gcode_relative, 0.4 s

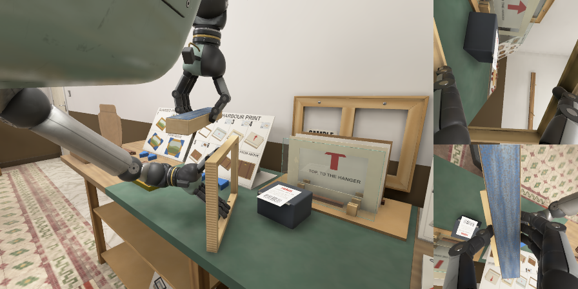R 436 -23 315, 0 12 -99, 1 99 12, 39, tips 0 -27 144, 23 30 146, 0 30 146, -23 30 146. L 525 -65 113, -3 -100 -2, 1 -2 100, 126, tips 0 89 132, 23 -94 137, 0 -94 137, -23 -94 137. Base. Camera -51 -179 368, 94 23 -24, 24 -97 -2

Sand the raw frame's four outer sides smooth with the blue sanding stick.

T1 G91 G1 X-0.2 Y41.4 Z17.1 A4.1 B0.0 C0.0 S23.4
T2 G91 G1 X-0.2 Y0.7 Z0.2
